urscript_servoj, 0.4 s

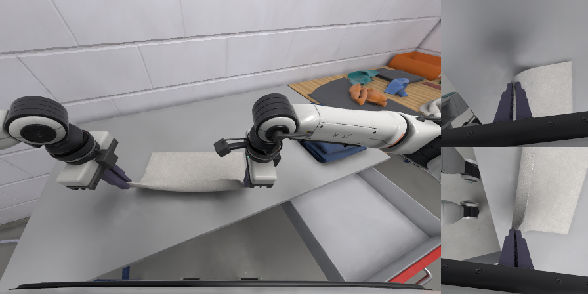R joints 81 31 -81 122 -100 97 -1, 370 -85 922, 10 0 -99, 99 0 10, 3. L joints 101 73 -104 130 86 -82 -32, 366 291 920, 10 0 -99, 99 1 10, 6. Torso joints 359. Base. Head 0 48. Camera 149 0 1326, 67 0 -74, 0 -100 0
servoj([1.4144, 0.5375, -1.4224, 2.1222, -1.7518, 1.6960, -0.0185]) # right
rq_move(250) # right
servoj([1.7711, 1.2679, -1.8137, 2.2696, 1.4986, -1.4377, -0.5554]) # left
rq_move(243) # left
set_torso([0.359])
set_base([0.000, 0.000, 0.0000])
set_head([0.0007, 0.8379])

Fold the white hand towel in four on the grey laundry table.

servoj([1.4004, 0.5387, -1.4305, 2.1323, -1.7562, 1.6906, -0.0074]) # right
rq_move(252) # right
servoj([1.7574, 1.2672, -1.8194, 2.2702, 1.5005, -1.4379, -0.5550]) # left
rq_move(241) # left
